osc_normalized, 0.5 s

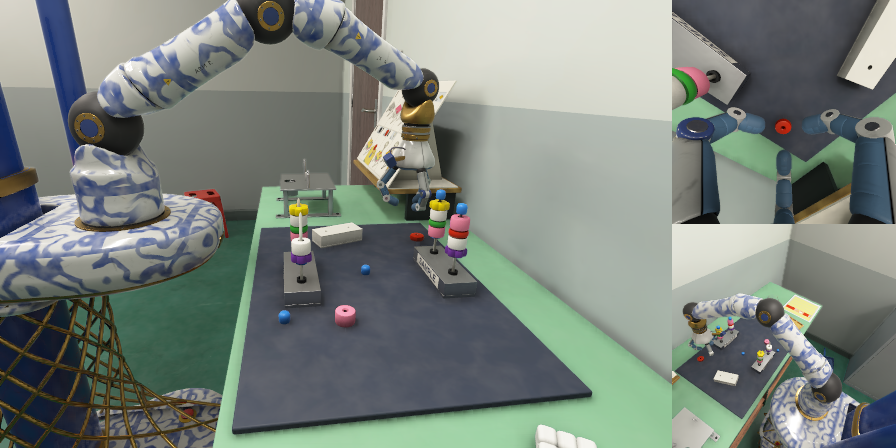R 638 52 105, -1 0 -100, -16 99 0, 45, tips 0 -31 132, 26 15 132, -26 15 132. Base. Camera 361 -712 353, 14 93 -35, 99 -14 2

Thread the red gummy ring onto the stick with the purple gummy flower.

[0.217, 0.179, -0.302, 0.000, 0.000, 0.000, 0.36, 0.000, 0.000, 0.000, 0.000, 0.000, 0.000, 0.000, 0.000, 0.000, 0.000, 0.000, 0.000]
